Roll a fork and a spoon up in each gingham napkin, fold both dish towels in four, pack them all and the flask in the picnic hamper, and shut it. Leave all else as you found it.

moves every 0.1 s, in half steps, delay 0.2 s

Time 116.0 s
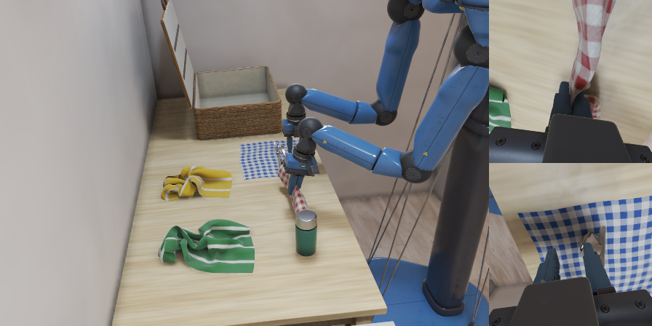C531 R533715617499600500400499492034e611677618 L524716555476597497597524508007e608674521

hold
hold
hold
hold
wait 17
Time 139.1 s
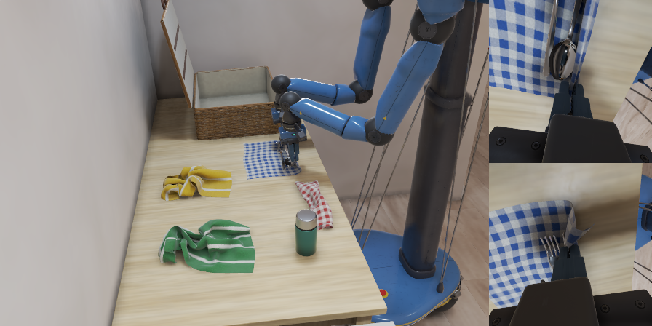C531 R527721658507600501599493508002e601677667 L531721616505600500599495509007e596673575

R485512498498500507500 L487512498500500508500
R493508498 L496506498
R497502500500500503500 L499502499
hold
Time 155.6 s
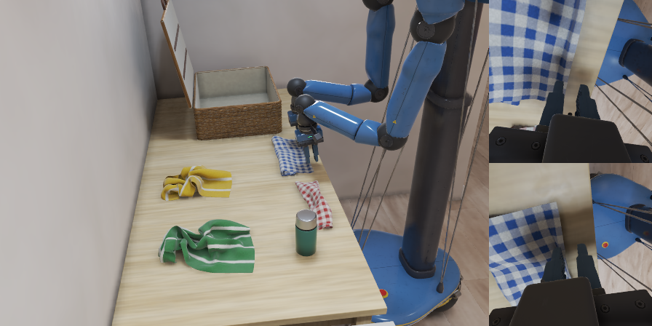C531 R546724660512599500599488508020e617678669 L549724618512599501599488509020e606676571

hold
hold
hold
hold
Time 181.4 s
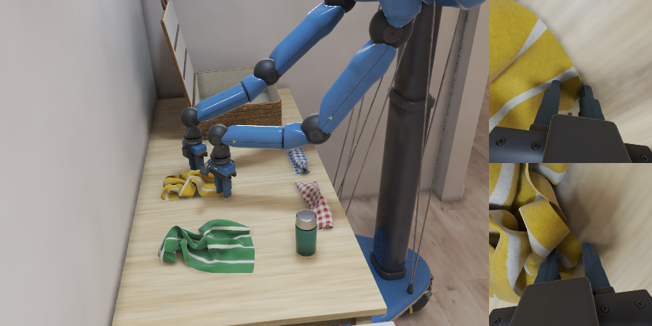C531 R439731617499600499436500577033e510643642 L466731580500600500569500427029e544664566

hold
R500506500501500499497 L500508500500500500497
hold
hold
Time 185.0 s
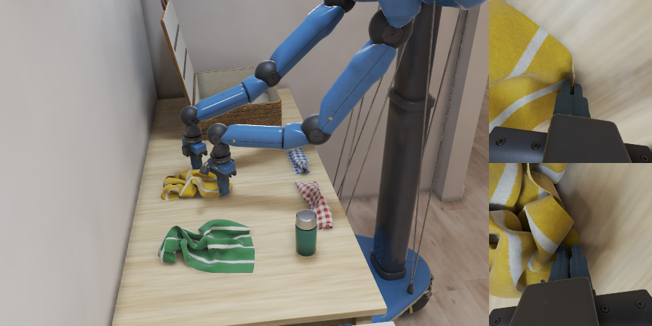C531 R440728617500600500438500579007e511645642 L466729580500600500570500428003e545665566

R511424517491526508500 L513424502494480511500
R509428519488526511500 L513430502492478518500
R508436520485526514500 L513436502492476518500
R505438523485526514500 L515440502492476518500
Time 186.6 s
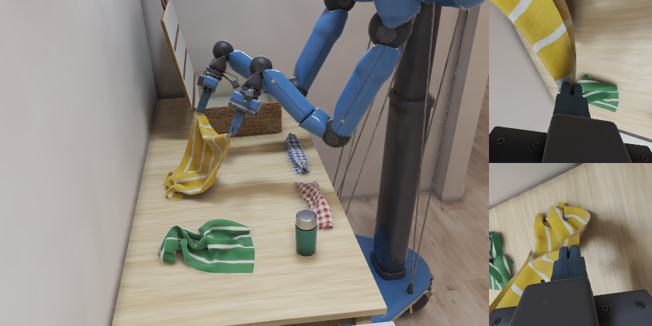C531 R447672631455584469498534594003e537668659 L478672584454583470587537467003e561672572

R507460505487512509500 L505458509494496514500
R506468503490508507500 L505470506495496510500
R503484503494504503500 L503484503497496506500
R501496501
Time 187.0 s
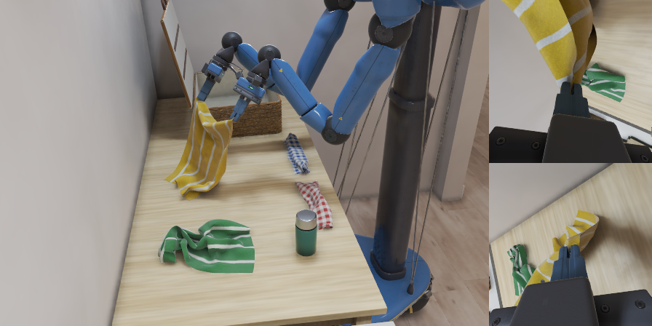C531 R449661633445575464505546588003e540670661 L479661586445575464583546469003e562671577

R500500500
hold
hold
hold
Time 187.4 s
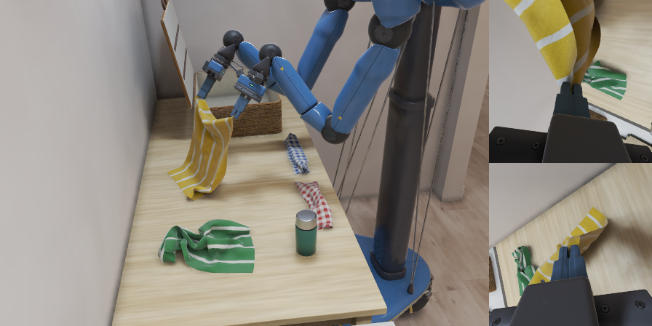C531 R449660633445575464506547588003e540670661 L479660586445574463583546469003e562671577

L501500499
R501498499
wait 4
R503480506497502506500 L506480500498500507500
R504458513494502511500 L511458500494500514500
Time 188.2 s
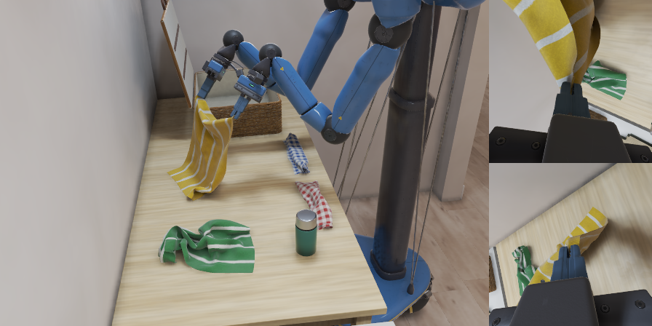C531 R449660633445575464506547588003e540670661 L479660586445574463583546469003e562671577

R506438519491500514500 L515438502488500519500
R508424520488500516500 L518422502485502522500
R508418520488500519500 L518416502485500525500
R509420516489500518500 L518416502485500525500
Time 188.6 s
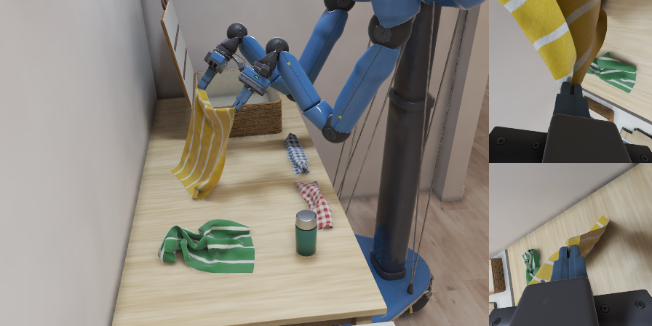C531 R450650636438568460502552585003e539670662 L482650586436565459577554466003e563671579

R511422515489500518500 L518416502485500522500
R509426513489500515500 L518418499486500521500
R508440509492500512500 L516434499491500517500
R507460507494500508500 L510456499494498511500
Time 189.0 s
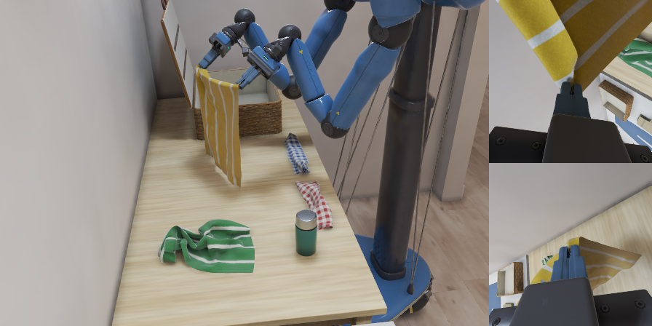C531 R452630640429554455494559580003e534667666 L487629587425546452565563458003e562669585

R504480502 L503476500494498505500
R500494500499500501500
hold
hold
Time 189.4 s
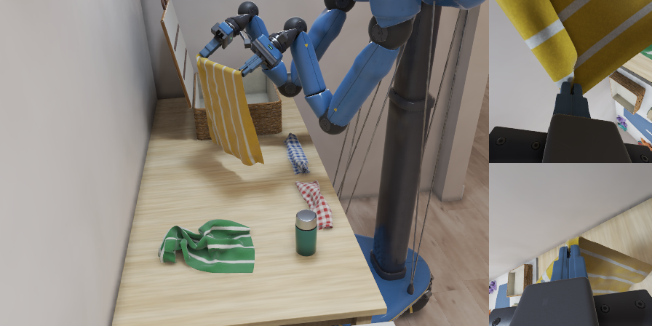C531 R453625641427550453492561579003e533666667 L488623587423541450563565456003e562668588

hold
hold
hold
hold
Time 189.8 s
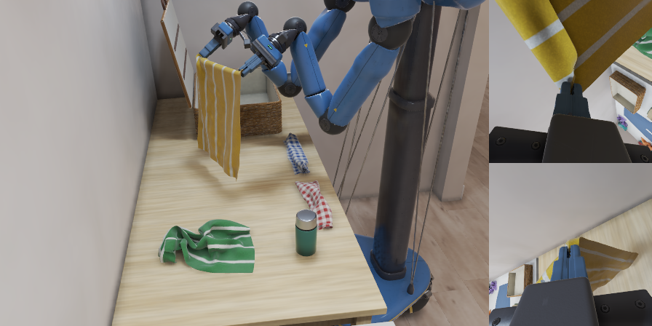C531 R453625641427550453492561578003e533666667 L488623587423541450563565456003e562668588

hold
hold
hold
hold
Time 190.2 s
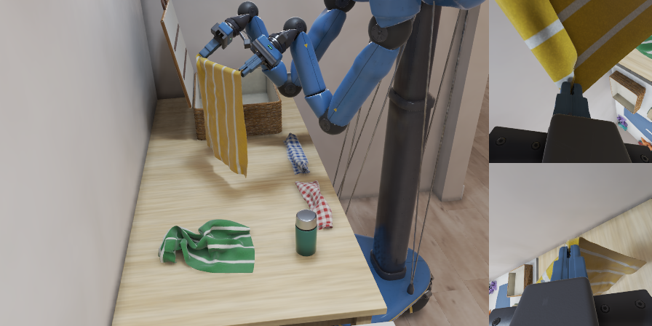C531 R453625641427550453492561578003e533666667 L488623587423541450563565456003e562668588

hold
hold
hold
hold
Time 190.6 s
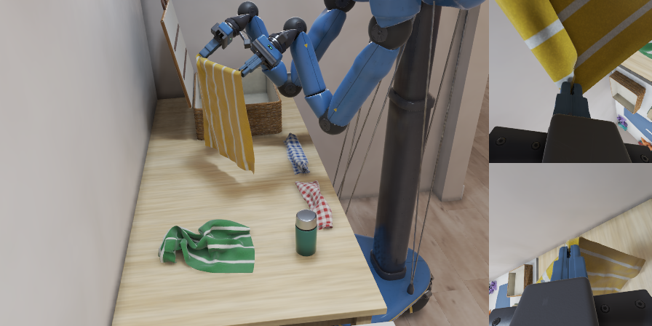C531 R453625641427550453492561578003e533666667 L488623587423541450563565456003e562668588

hold
hold
hold
hold
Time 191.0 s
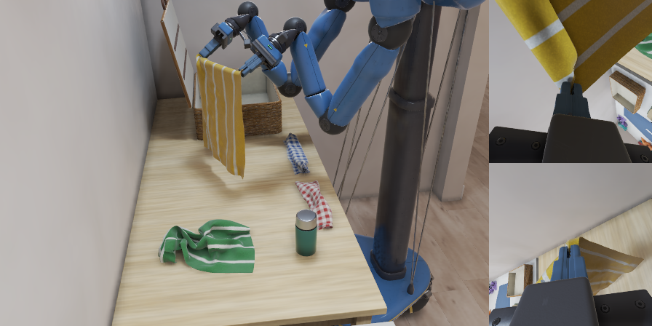C531 R453625641427550453492561579003e533666667 L488623587423541450563565456003e562668588

hold
hold
hold
B496499499
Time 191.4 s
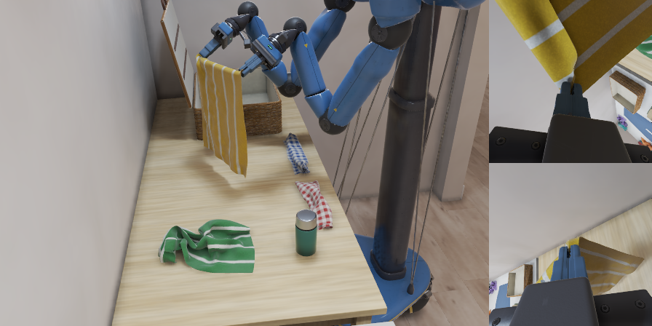C531 R453625641427550453492561579003e533666667 L488623587423541450563565456003e562668588

B485497497
B470493494
B457490492
B450489491
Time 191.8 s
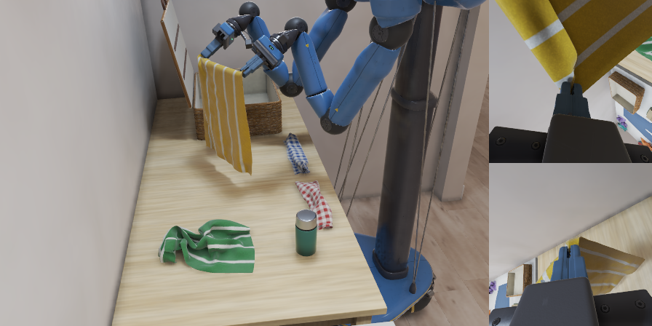C531 R455626643427551454493561579003e536666668 L490624588423541451563564456003e564668589

L517492506 B450489490
B456491491
B467493494
L485508492501500499500 B482496497
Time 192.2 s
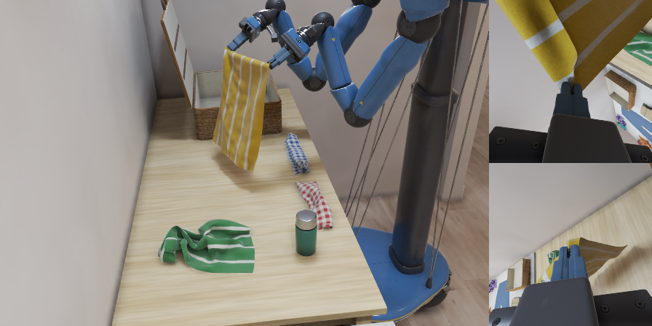C531 R481624656425549456494562579003e557666677 L514622601421540453561565454003e583668597

hold
hold
hold
R503498500
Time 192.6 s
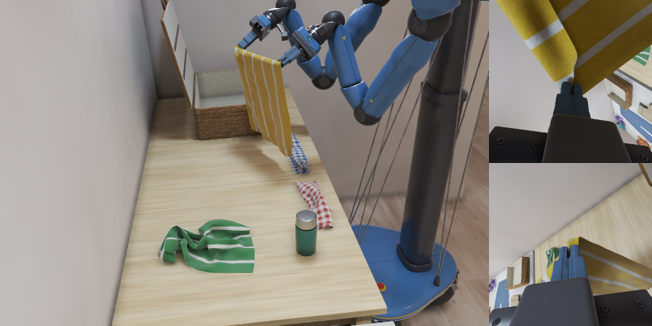C531 R486624658425550456495561579003e567666681 L519623603421541454561565454003e592668600

hold
hold
hold
hold
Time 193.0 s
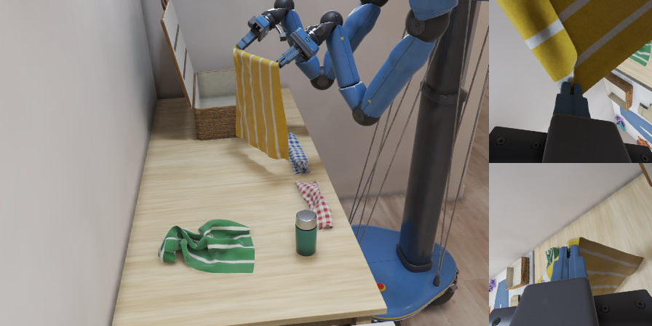C531 R486625658425550456495561579003e566666681 L518623603421541454561565454003e592668600

hold
hold
hold
hold
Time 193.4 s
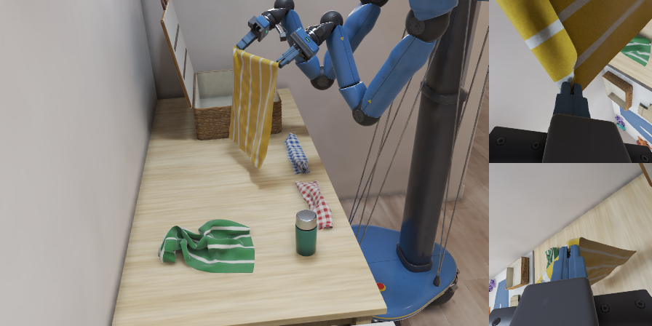C531 R485625658425550456495561579003e566666681 L518623603421541454561565454003e592668600

hold
hold
hold
hold
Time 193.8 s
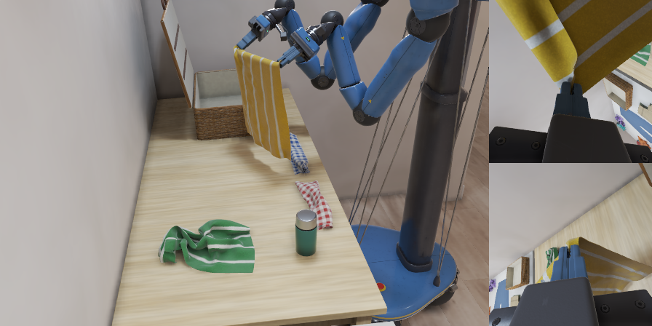C531 R486625658425550456495561579003e566666681 L518623603421541454561565454003e592668600

hold
hold
hold
hold
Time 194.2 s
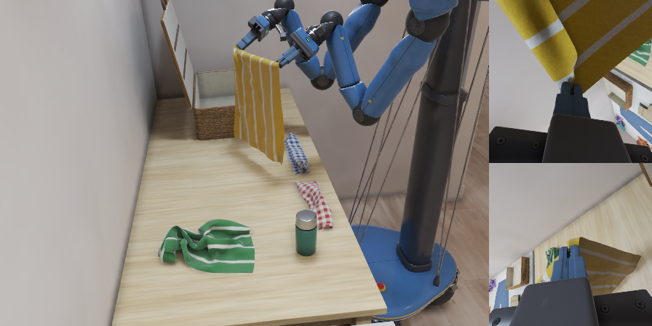C531 R486625658425550456495561579003e566666681 L518623603421541454561565454003e592668600

hold
hold
hold
hold
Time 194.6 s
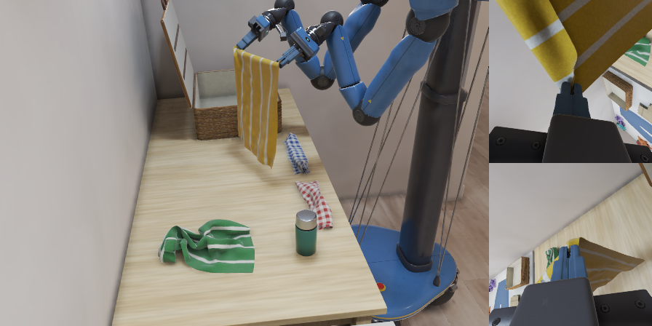C531 R486625658425550456495561579003e566666681 L518623603421541454561565454003e592668600

hold
hold
hold
hold
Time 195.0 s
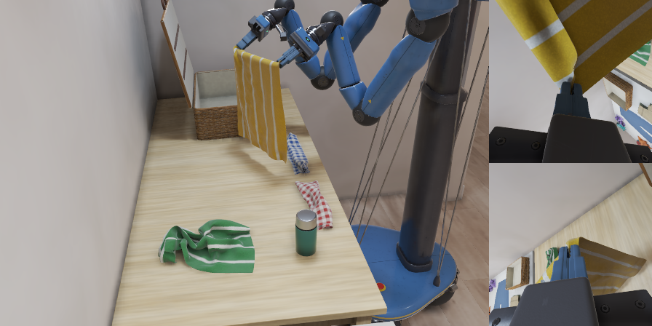C531 R486625658425550456495561579003e566666681 L518623603421541454561565454003e592668600

hold
hold
hold
hold
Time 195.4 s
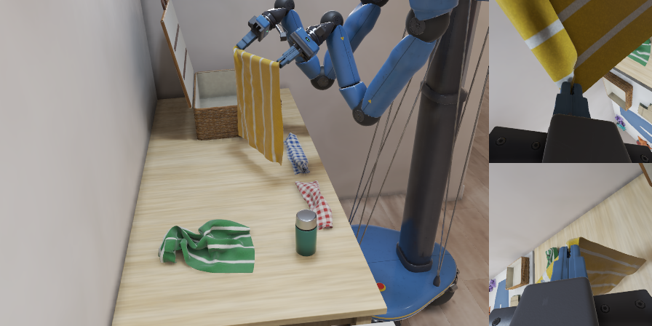C531 R486625658425550456495561579003e566666681 L518623603421541454561565454003e592668600

hold
hold
hold
hold
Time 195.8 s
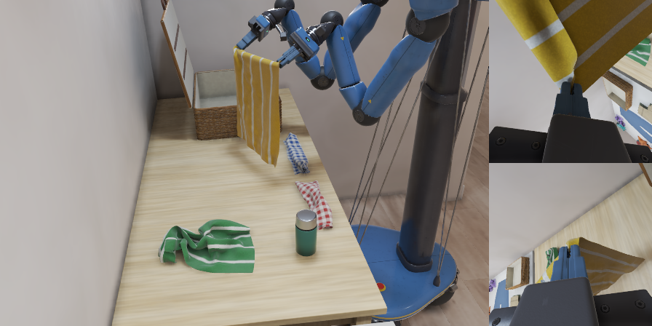C531 R486625658425550456495561579003e566666681 L518623603421541454561565454003e592668600

hold
hold
hold
hold
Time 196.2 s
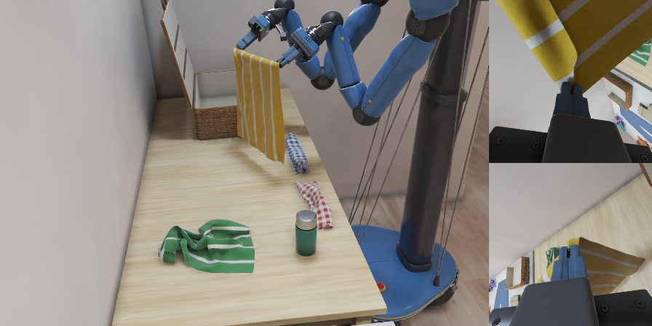C531 R486625658425550456495561579003e566666681 L518623603421541454561565454003e592668600

hold
R501516499500498500500 L503510500501498499500
R500534497 L503522500502498496500
R496548496501496499500 L504536499503496494500
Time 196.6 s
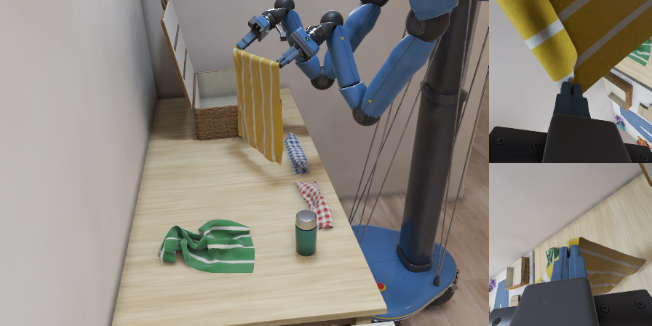C531 R486626658425550456495561579003e568667681 L518624603422541453561565455003e592668600

R495556491503494497500 L504544499505496493500
R491560490503496494500 L500550497506496489500
R486558488506496492500 L493552495508496488500
R477556483508498488500 L481554488509498486500
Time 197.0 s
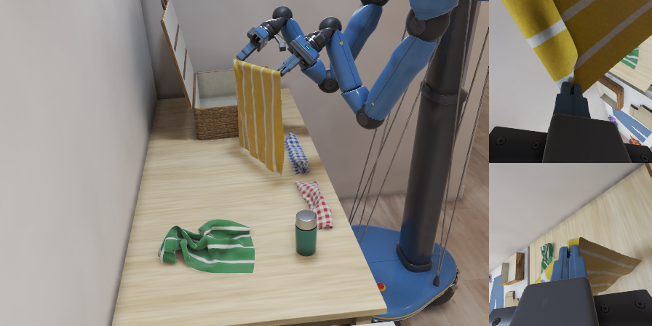C531 R485636657428552454493560579003e574670680 L519632603425546453565563458003e595670597

R470554479511500485500 L470554479511500485500
R466548477509500486500 L464550476511500485500
R464546476508500488500 L463546474508500488500
R464544476506500489500 L464542476506502489500
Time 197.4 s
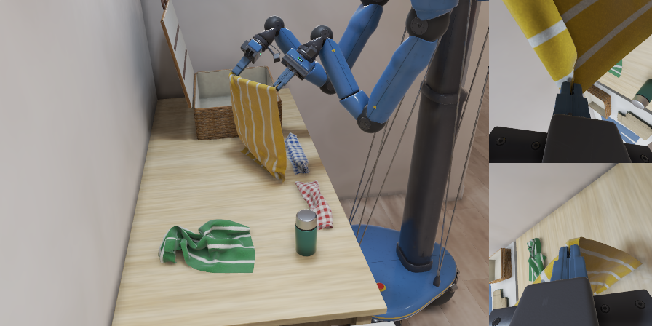C531 R479649653434561457498556583003e574670678 L514644599431557455572558463003e594671593

R463540477507500490500 L464542476507502490500
R461540476507500490500 L463540474509500489500
R461540473506502489500 L460540474508500488500
R460540474506502489500 L459540473506500489500
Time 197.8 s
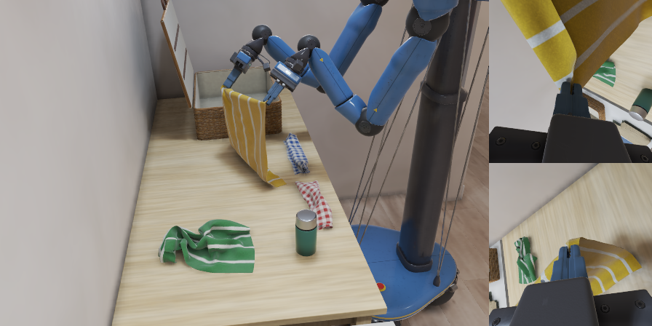C531 R469660647440570461503551586003e568667674 L504655593437566459578553466003e591671587

R460540474507500490500 L460542474507500490500
R463540474507500490500 L461540476507500490500
R464542476507500490500 L464540476507500490500
R464542476507500490500 L464542476506500492500
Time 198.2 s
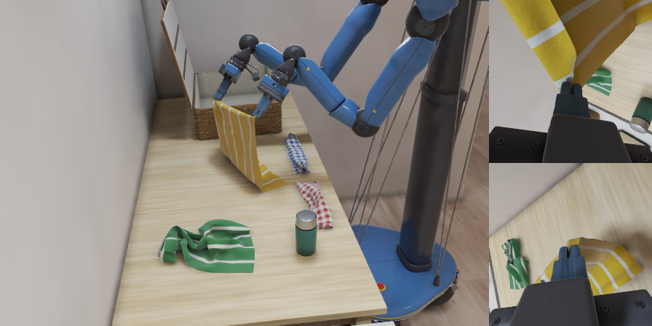C531 R461668642445576464507546588003e563664672 L496663588443573463582548469003e588670585

R464542476507500490500 L464542476506500492500
R464542476505500490500 L464542476507500490500
R463542477505500490500 L464544476507500490500
R464542476507500490500 L464544476506502492500
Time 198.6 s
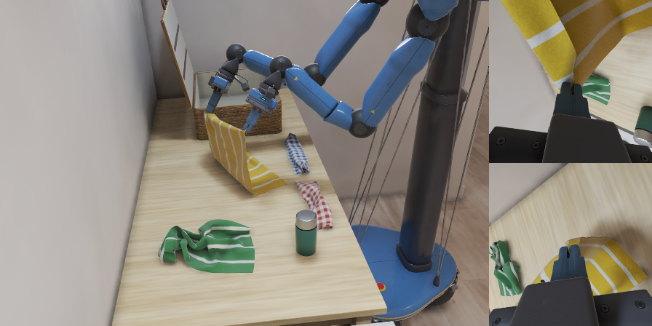C531 R453678636452582469510541591003e556659668 L488673583448579466585544471003e584669582

R464542476507500490500 L464542476505502490500
R467538479506502492500 L468538477505500490500
R471534480505502493500 L471534480506500492500
R478526485504500496500 L477526486506500495500
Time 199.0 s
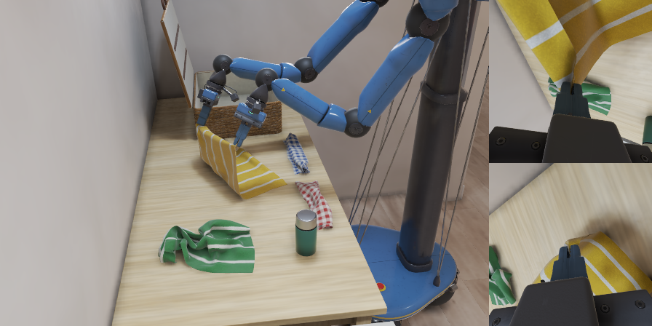C531 R444689630459587473513535593003e546649663 L479684577455584470589538473003e577666579

R483518491503500497500 L485518489504500496500
R493510495501500499500 L493510495
R499502499 L499502499
R500498500500500500500
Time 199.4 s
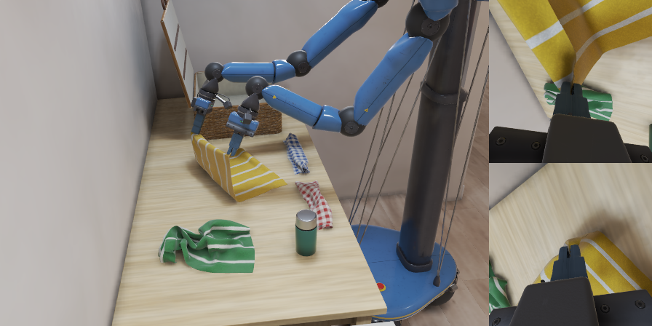C531 R440693628462589475514532594003e541643661 L475688574458587473590535474003e574665577

hold
hold
hold
hold
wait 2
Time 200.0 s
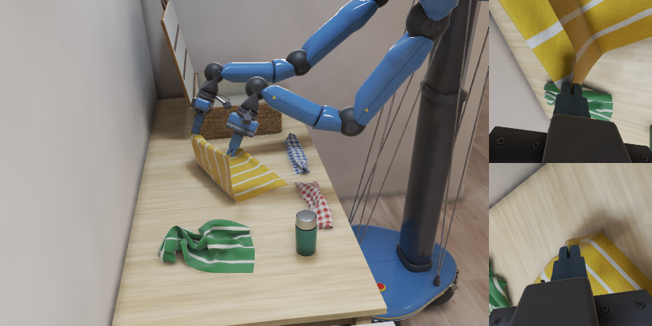C531 R440693628462589475514532594003e541642661 L475688574458587473590535474003e574665577

R513504505503500497500 L514506506502500496500
R525512512505500493500 L528514512505500493500
R538520517505500490500 L540522517505500490500
R544524522506500489500 L547526522508498488500
R547528522509500489500 L550532525509498486500
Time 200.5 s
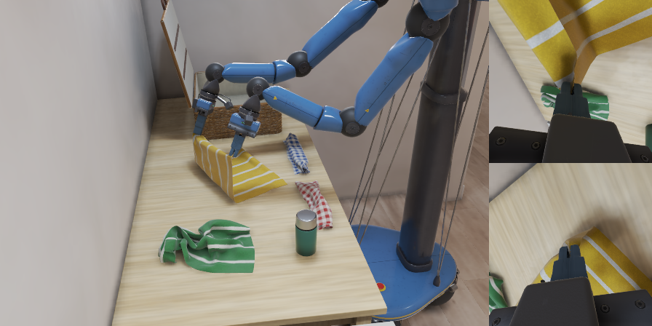C531 R443695629464590477515530594003e542644661 L478690576460588475591533474003e575666578

R544530522509500489500 L547534525508500488500
R543532520506500489500 L547538522508500488500
R544532522506500489500 L547538522509500486500
R544534522508500488500 L546540523509500486500
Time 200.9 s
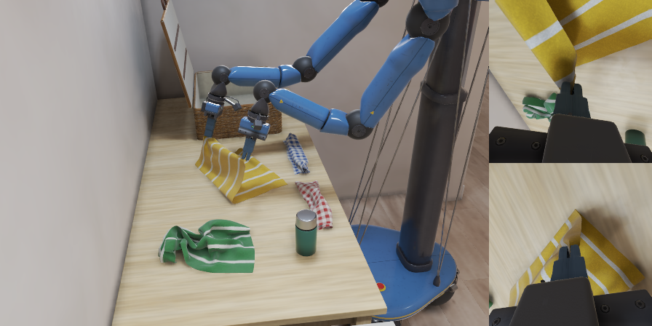C531 R453701634472594482517524596003e547650662 L488697581469593479594526477003e581668578

R542534522509500489500 L543540523508500488500
R540534520509500489500 L546540523508500488500
R543536520508500488500 L546540523509500486500
R540534520508500488500 L544540522509500486500
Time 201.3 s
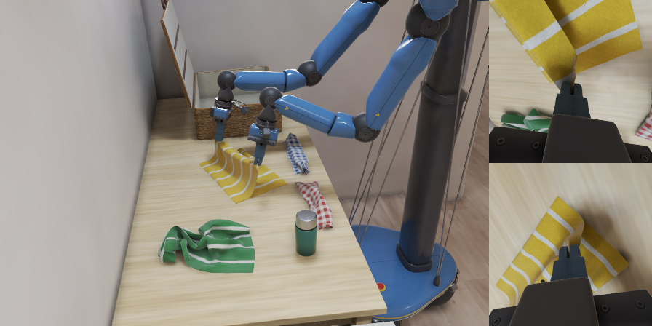C531 R462708638479597487519517597003e552655664 L498706586478596485596518478003e586671577

R540536520508500488500 L542542522509500486500
R537536520508500488500 L542544522509500486500
R537538520509500486500 L539544521509500486500
R529536517509500486500 L533542518509500486500
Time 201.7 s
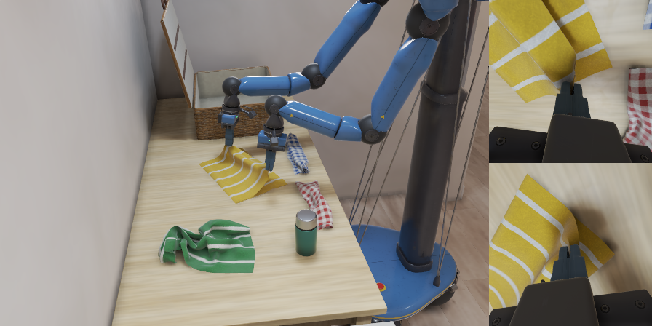C531 R471716643489599492520510597003e556658665 L508715591488599492597510479003e591673577

R521534511508500488500 L522540512509500489500
R510532505506500492500 L511534506506500492500
R504528502 L504528502
R500514500 L500516500
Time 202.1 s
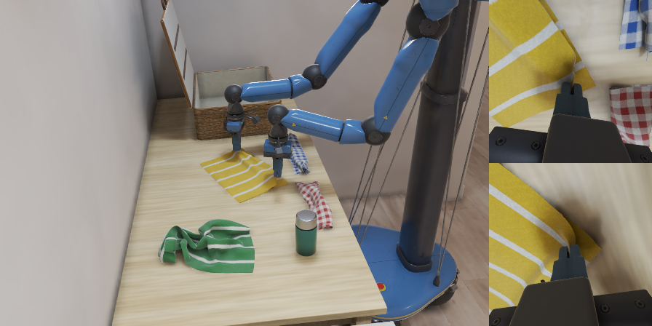C531 R478724646499600499521502598003e556659665 L515725594498600498598502479003e594674576

R500504500 L501504499
hold
hold
hold
